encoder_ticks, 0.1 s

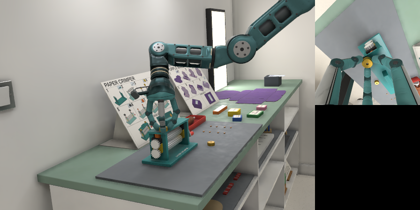R joints 4 44 53 40 -98 92, 607 36 997, 0 -1 -100, 0 -100 1, 27, tips 0 -22 152, 19 11 151, -19 11 152. Torso joints 812. Base. Camera 561 1089 1277, 6 -98 -19, -100 -4 -7
2089,2553,2657,2504,929,3097,27,0,-22,152,19,11,151,-19,11,152,812,0,0,2048

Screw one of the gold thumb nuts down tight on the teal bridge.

2086,2621,2519,2487,860,2904,25,0,-21,152,18,10,151,-18,10,152,812,0,0,2048
